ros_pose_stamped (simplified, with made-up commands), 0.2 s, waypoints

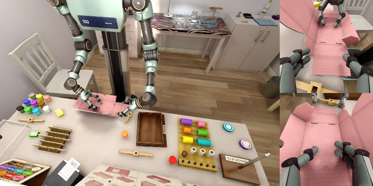R 365 -13 22, 11 73 -68, 99 -2 15, 39, tips 0 -29 145, 12 28 147, -12 27 146. L 380 165 46, -2 -79 -62, -100 2 2, 79, tips 0 49 146, 12 -47 147, -12 -48 147. Base. Camera 905 373 817, -66 -10 -74, -16 99 1
right_pose: {position: {x: 0.3654, y: -0.0129, z: 0.0225}, orientation: {x: -0.632, y: -0.663, z: -0.330, w: 0.228}}
right_gripper: {position: 0.0391}
right_thumb: {thumb_x: 0.0000, thumb_y: -0.0288, thumb_z: 0.1453}
right_index: {index_x: 0.0115, index_y: 0.0275, index_z: 0.1468}
right_middle: {middle_x: -0.0115, middle_y: 0.0273, middle_z: 0.1461}
left_pose: {position: {x: 0.3803, y: 0.1649, z: 0.0455}, orientation: {x: 0.633, y: -0.638, z: 0.301, w: 0.318}}
left_gripper: {position: 0.0793}
left_thumb: {thumb_x: 0.0000, thumb_y: 0.0488, thumb_z: 0.1456}
left_index: {index_x: 0.0115, index_y: -0.0475, index_z: 0.1466}
left_middle: {middle_x: -0.0115, middle_y: -0.0477, middle_z: 0.1468}
base: {forward: 0.0000, left: 0.0000, turn_left: 0.000}

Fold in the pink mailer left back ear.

right_pose: {position: {x: 0.3652, y: -0.0136, z: 0.0146}, orientation: {x: -0.630, y: -0.667, z: -0.331, w: 0.220}}
right_gripper: {position: 0.0422}
right_thumb: {thumb_x: 0.0000, thumb_y: -0.0314, thumb_z: 0.1465}
right_index: {index_x: 0.0115, index_y: 0.0268, index_z: 0.1467}
right_middle: {middle_x: -0.0115, middle_y: 0.0282, middle_z: 0.1467}
left_pose: {position: {x: 0.3935, y: 0.1572, z: 0.0349}, orientation: {x: 0.657, y: -0.609, z: 0.246, w: 0.369}}
left_gripper: {position: 0.0799}
left_thumb: {thumb_x: 0.0000, thumb_y: 0.0486, thumb_z: 0.1456}
left_index: {index_x: 0.0115, index_y: -0.0470, index_z: 0.1466}
left_middle: {middle_x: -0.0115, middle_y: -0.0472, middle_z: 0.1468}
base: {forward: 0.0002, left: 0.0000, turn_left: 0.000}
